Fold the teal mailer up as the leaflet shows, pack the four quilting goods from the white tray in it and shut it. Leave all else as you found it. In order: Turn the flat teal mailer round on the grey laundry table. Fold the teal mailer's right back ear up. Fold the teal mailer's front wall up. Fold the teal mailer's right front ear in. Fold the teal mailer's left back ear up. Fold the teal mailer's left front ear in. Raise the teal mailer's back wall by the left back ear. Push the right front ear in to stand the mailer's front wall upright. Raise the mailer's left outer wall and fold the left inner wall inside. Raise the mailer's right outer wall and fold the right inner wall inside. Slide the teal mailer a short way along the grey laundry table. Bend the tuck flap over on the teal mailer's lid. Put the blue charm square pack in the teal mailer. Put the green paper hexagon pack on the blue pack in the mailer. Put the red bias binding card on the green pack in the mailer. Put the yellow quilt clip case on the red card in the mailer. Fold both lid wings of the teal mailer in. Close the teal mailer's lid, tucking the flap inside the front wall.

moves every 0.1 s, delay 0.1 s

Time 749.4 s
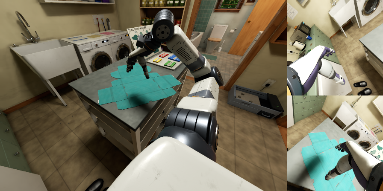C543 R492559359500600500418500557096t515488623i521606624m504606625r487607622l472604602e577562349 L386524319500600500582500443096t515512623i521394624m504394625r487393622l472396602e402514231 E445542

hold
R500499500 L500499500
R500496500e500496500 L500496500e500496500
R500491500e500491500 L500491500e500491500
R500487500e500486500 L500486500e500486500
R500483500e500483500 L500483500e499482500
R500479500e500479500 L500479500e499478500
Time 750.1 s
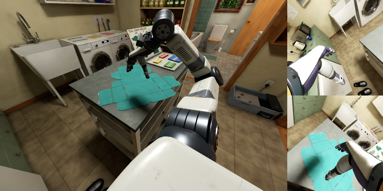C543 R492559359500600500418500557096t515488623i521606624m504606625r487607622l472604602e577562349 L386523319500600500582500443096t515512623i521394624m504394625r487393622l472396602e402513231 E445542

R500474500e500475500 L500475500e500476500
R500471500e499473501 L500471500e502474501
R500471500e499472501 L500471500e503473501
R500474500e500475500 L500474500e501475500
R500476500e500476500 L500476500e500476500
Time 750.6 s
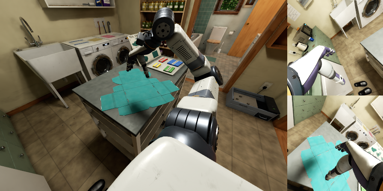C543 R492558359500600500418500557096t515488623i521606624m504606625r487607622l472604602e576561349 L386522319500600500582500443096t515512623i521394624m504394625r487393622l472396602e403513231 E445542

R500476500e500476500 L500476500e500476500
R500476500e500476500 L500476500e500476500
R500476500e500476500 L500476500e500476500
R500476500e500476500 L500476500e500476500
R500478500e500477500 L500478500e500477500
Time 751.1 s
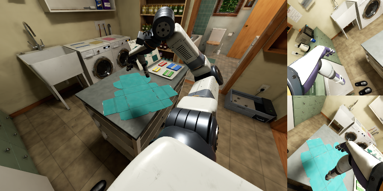C543 R492558359500600500418500557096t515488623i521606624m504606625r487607622l472604602e576561349 L385522319500600500582500443096t515512623i521394624m504394625r487393622l472396602e403513231 E445542

R500479500e500478500 L500479500e500478500
R500479500e500479500 L500479500e500479500
R500479500e500479500 L500478500e500479500
R500478500e500478500 L500477500e500478500
R500478500e500477500 L500478500e500477500
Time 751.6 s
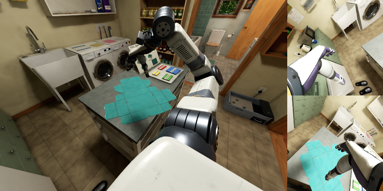C543 R492557359500600500418500557096t515488623i521606624m504606625r487607622l472604602e576561349 L385522319500600500582500443096t515512623i521394624m504394625r487393622l472396602e403513231 E445542

R500479500e500479500 L500479500e499479500
R500478499e500478500 L500479500e499478500
R500475500e500476500 L500476500e500476500
R500476500e500476500 L500476500e501476500
R500477500e500477500 L500476500e501477500
